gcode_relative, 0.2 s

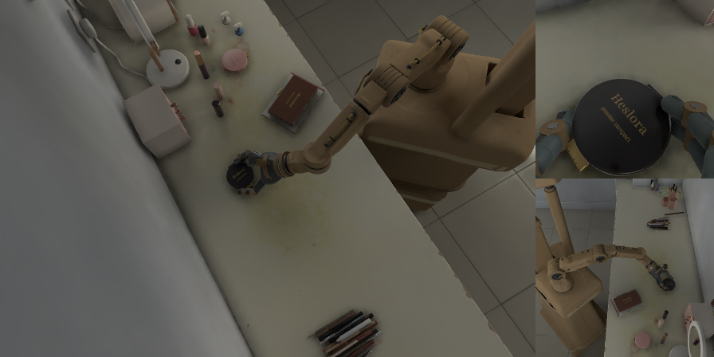R 460 413 16, 80 20 -56, 31 -95 10, 65, tips 0 -43 123, 10 33 123, -10 38 123. Camera 242 667 982, 15 -26 -95, -96 -27 -8

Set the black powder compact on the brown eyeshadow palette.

G91 G1 X0.8 Y0.5 Z9.9 A0.0 B0.0 C0.0 S45.1
M100 (thumb) 0.0 7.5 -1.5
M100 (index) 0.0 -6.6 -1.0
M100 (middle) 0.0 -5.5 -0.9
